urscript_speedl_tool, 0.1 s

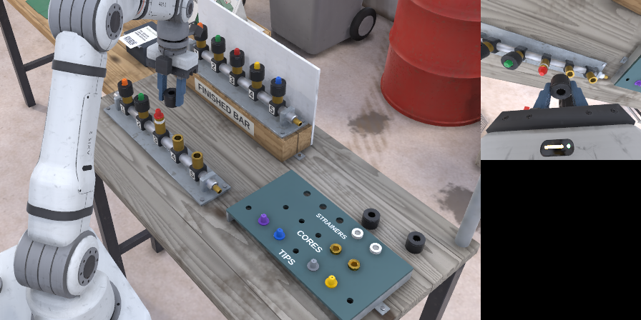R -169 866 1101, -10 98 -19, 88 0 -47, 37. Base. Camera 1048, 0 70 72, 100 1 0

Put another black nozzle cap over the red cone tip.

speedl(in_tool([0.017, -0.096, 0.053, -0.05, -0.01, -0.11]), a=5)
rq_move(192)
set_base([0.000, 0.000, 0.00])
